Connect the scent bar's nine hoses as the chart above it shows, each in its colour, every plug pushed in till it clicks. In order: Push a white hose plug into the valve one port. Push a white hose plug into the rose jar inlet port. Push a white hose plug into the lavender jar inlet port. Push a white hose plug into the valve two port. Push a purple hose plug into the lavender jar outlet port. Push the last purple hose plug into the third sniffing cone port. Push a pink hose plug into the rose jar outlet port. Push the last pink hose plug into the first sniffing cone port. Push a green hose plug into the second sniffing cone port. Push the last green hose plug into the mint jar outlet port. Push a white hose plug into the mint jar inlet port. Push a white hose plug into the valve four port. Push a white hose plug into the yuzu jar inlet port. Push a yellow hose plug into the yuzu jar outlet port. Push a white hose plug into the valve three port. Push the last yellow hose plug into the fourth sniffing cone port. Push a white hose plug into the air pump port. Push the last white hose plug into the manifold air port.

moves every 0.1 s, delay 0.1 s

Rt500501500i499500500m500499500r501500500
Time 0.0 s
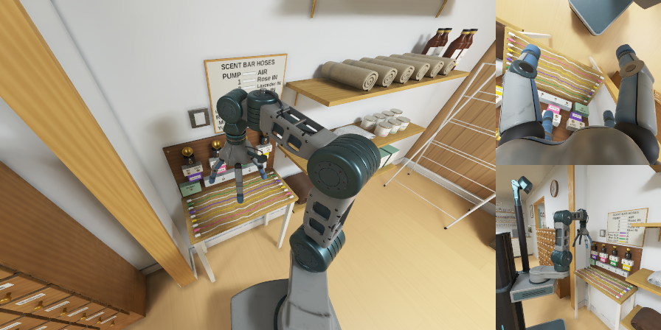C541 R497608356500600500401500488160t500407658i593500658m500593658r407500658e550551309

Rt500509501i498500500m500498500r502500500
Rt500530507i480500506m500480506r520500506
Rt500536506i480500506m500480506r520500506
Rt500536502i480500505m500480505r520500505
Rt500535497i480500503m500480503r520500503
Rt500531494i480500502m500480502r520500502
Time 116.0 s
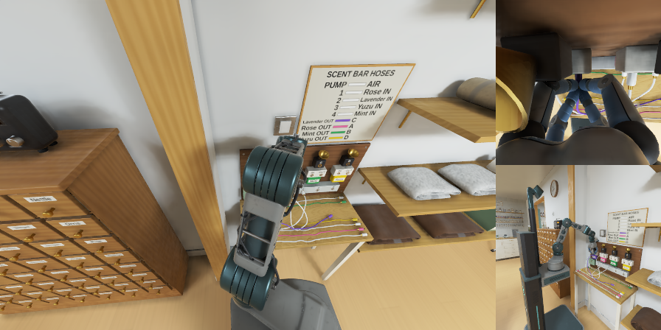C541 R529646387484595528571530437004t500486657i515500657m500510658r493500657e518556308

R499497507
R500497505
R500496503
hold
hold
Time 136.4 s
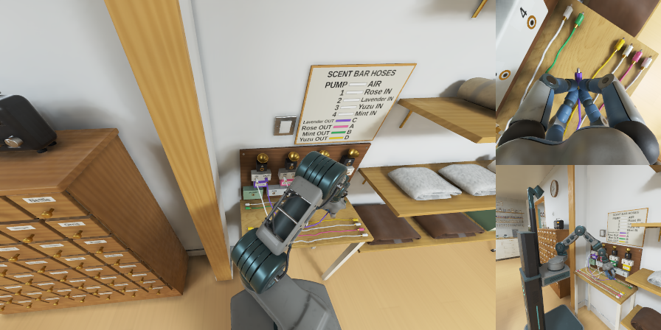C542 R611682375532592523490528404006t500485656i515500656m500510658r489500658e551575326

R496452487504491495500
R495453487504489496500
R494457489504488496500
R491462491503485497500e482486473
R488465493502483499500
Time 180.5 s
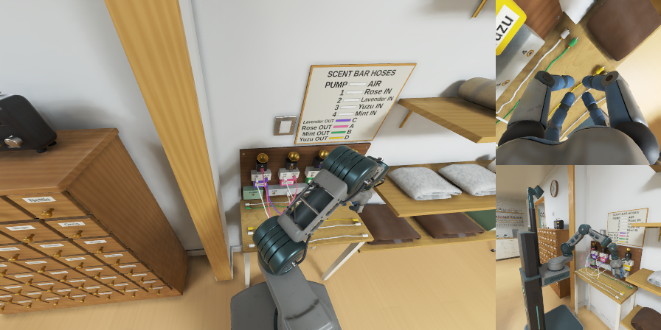C541 R630671375517597520511518402028t500474658i522500658m500522658r478500658e568571327

Rt500465503i494500499m500494499r506500499
Rt500466499
Rt500475496
Rt500485496
Ri499500500m500499500r501500500
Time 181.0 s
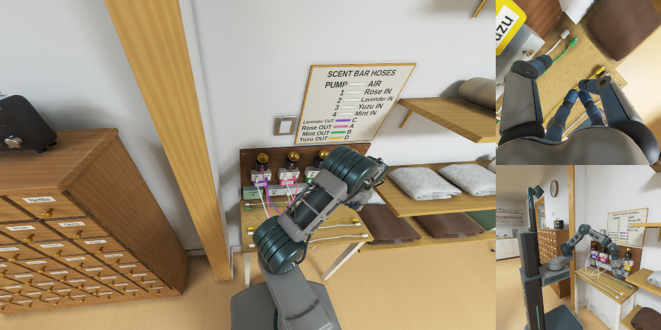C541 R630671375517597520511518402070t500424660i513500658m500513658r487500657e568571327

hold
hold
hold
R501504501498500501500
R503508502496501502500
R506515505493501503500
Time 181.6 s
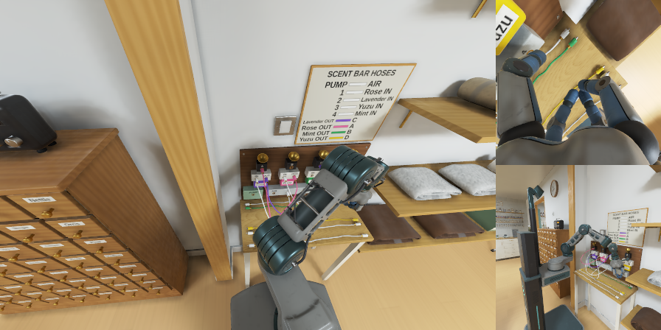C541 R630671376516597519511517402076t500417657i512500658m500513658r488500658e568572328

R508520506491501504500
R510524507489500505500
R511525507489500505500
R510525508489500505500
R509524508489500505500
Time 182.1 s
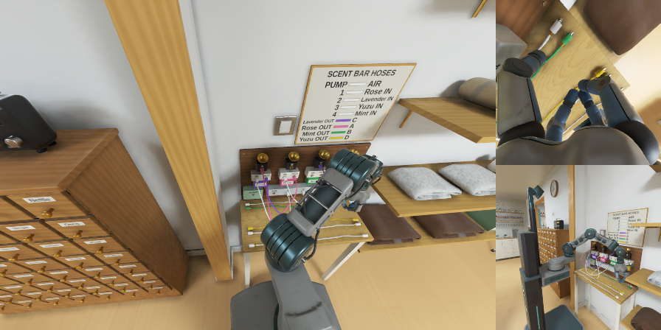C541 R634682378509600502509501400076t500417657i512500658m500513658r488500658e578582338

R508523507491500504500
R507522505493500503500
R505517501495500502500
R503513498
R501507492499500500500
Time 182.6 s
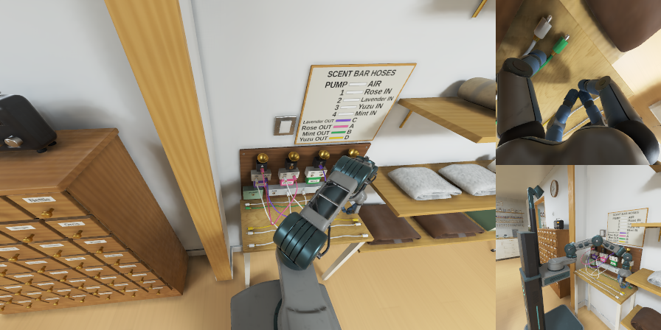C542 R638693380501599486510486401076t500417657i512500658m500513658r488500658e588596348

R501501487498500499500
R501498484497500499500
R501496486
R500492490498500500500
R501488495
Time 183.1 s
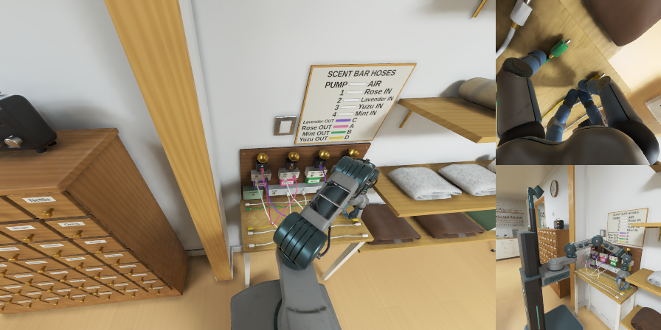C541 R639694374502599483510483402076t500417657i512500658m500513658r488500658e588595347

R500490498
R500492499
R500496500
hold
hold
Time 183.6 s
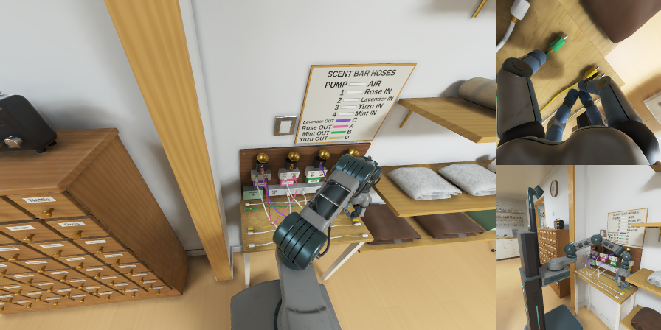C541 R639690373502598482510482402076t500417657i512500658m500513658r488500658e588592346

hold
Rt500512500i508500500m500508500r492500500
Rt500533502
Rt500532502i508500500m500508500r492500500
Rt500526501i507500500m500507500r493500500
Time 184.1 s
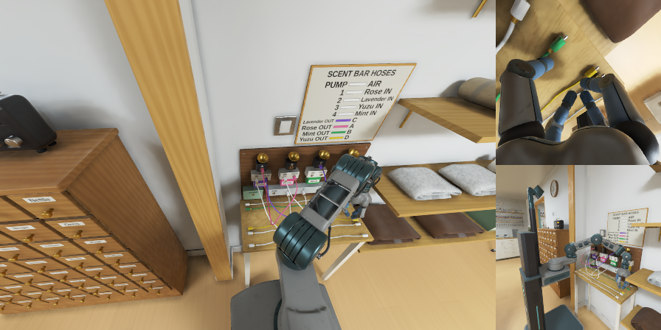C541 R639690373502598482509482402061t500439659i519500658m500519658r481500658e588592346

Rt500522500
Rt500522499
Rt500518498
hold
hold
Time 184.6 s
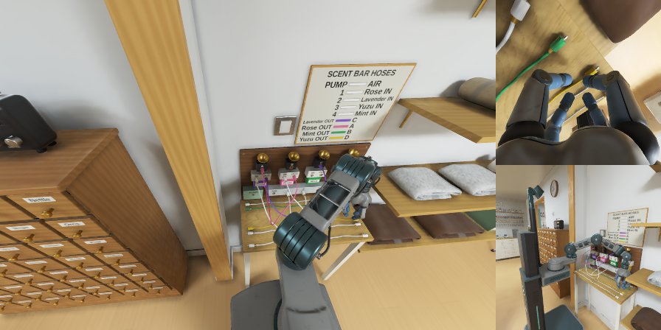C541 R639690373502598482509482402032t500473658i524500658m500524658r476500658e588592346

hold
R500499500501502500500t500502500i499500500m500498500r501500500
R499499500503503499500
R498498501505506497500
R497497502507509496500
R497497503509511494500
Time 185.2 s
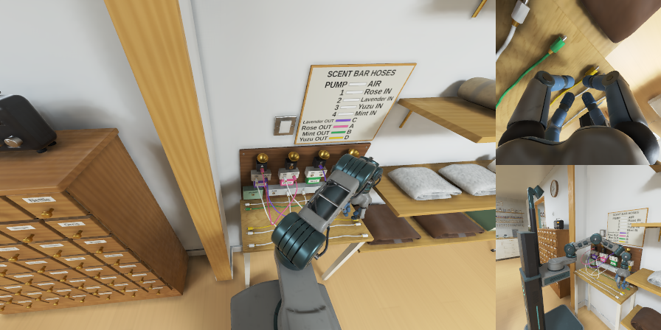C541 R638690373503599486504486401027t500477658i523500658m500523658r477500658e586591345

R497497503510512493500e484491488
R497496504511513492500
R497497505510513492500
R498497505510513492500
R497497506509513491500
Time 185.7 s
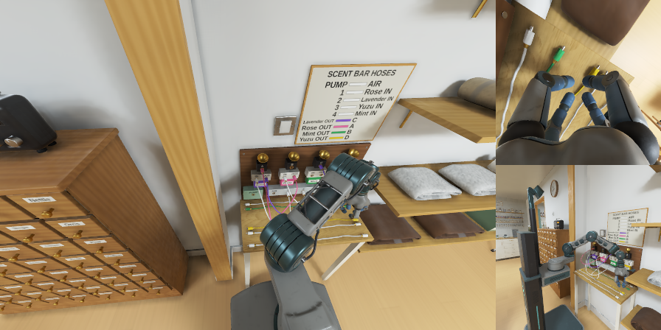C541 R637688376514599502481504402026t500477658i523500658m500523658r477500658e579586339

R497498507508513491500
R497499509507513492500
R499501511505515494500
R499503515504516496500
R499505518503517498500
